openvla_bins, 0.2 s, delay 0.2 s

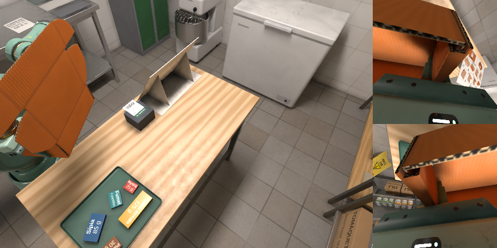R -450 91 659, 36 59 72, 7 -79 61, 13. L -433 -116 802, 39 52 76, 6 -84 55, 13. Base. Camera 911, 0 -59 -81

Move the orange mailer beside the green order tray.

128 128 128 128 128 128 19 128 128 128 128 128 128 21 116 88 145
